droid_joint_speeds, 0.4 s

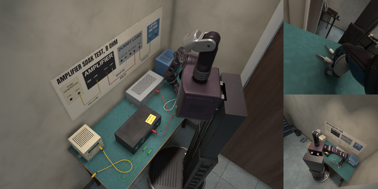R joints 10 64 -82 59 115 -64 -154, 59 -433 2, -27 -8 -96, -65 75 12, 3, tips 15 28 90, 15 50 91, 5 37 56, -8 34 51, -18 33 46. Torso joints 871. Base. Camera 179 592 1234, 12 -61 -78, -98 -18 -2

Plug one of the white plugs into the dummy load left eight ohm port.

[0.00, -0.04, 0.01, -0.07, 0.00, -0.02, -0.03, 1.00, 0.001, 0.003, -0.002, 0.002, -0.004, -0.001, 0.000, 0.000, -0.006, 0.000, 0.002, -0.005, -0.001, 0.003, -0.006, 0.000, 0.000, 0.000, 0.000]
